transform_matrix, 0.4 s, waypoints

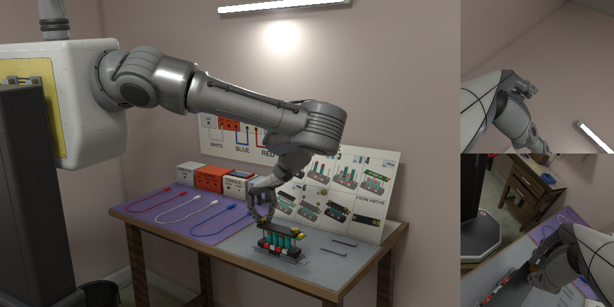R 483 -279 105, 0 -2 -100, -19 98 -2, 13, tips 16 36 134, 26 65 135, 6 65 135, -11 45 62. L 514 351 608, 81 -56 17, -47 -80 -36, 104, tips 9 10 133, 25 -112 135, 7 -113 135, -11 -113 131. Base. Camera -581 -920 662, 79 56 -27, 56 -82 -6
right matrix: -0.981 -0.193 -0.005 0.483 -0.193 0.981 -0.023 -0.279 0.009 -0.022 -1.000 0.105; gripper: 0.013; thumb: 0.016 0.036 0.134; index: 0.026 0.065 0.135; middle: 0.006 0.065 0.135; ring: -0.011 0.045 0.062
left matrix: -0.341 -0.475 0.811 0.514 -0.214 -0.801 -0.559 0.351 0.915 -0.364 0.172 0.608; gripper: 0.104; thumb: 0.009 0.010 0.133; index: 0.025 -0.112 0.135; middle: 0.007 -0.113 0.135; ring: -0.011 -0.113 0.131
base: 0.000 0.000 0.000

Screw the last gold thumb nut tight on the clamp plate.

right matrix: -0.786 0.618 -0.001 0.481 0.618 0.786 -0.009 -0.278 -0.005 -0.008 -1.000 0.104; gripper: 0.000; thumb: 0.017 0.050 0.130; index: 0.024 0.057 0.133; middle: 0.006 0.060 0.132; ring: -0.011 0.046 0.060
left matrix: -0.342 -0.473 0.812 0.514 -0.215 -0.802 -0.558 0.350 0.915 -0.365 0.172 0.608
